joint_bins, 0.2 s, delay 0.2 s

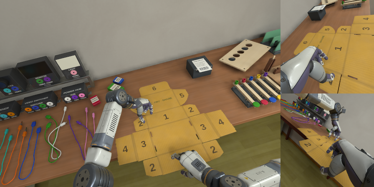R joints 47 13 -84 126 -6 -81 72, 393 141 31, 32 33 -89, 79 42 44, 34, tips 15 13 124, 15 80 126, 6 44 75, -10 40 66, -21 39 60. L joints 66 40 -54 65 92 -76 -18, 645 240 38, -28 -17 -94, -75 65 11, 34, tips 15 -13 125, 15 -80 125, 6 -44 74, -10 -40 66, -22 -39 60. Torso joints 590. Base. Camera 161 218 736, 68 5 -73, -8 -99 -14

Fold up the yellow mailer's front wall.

128 128 128 128 128 128 128 89 128 128 128 128 128 128 128 128 128 128 128 128 128 128 128 131 118 130 108 135 120 106 89 128 128 128 128 128 128 128 128 128 128 128 128 128 128 128 128 128 128 128
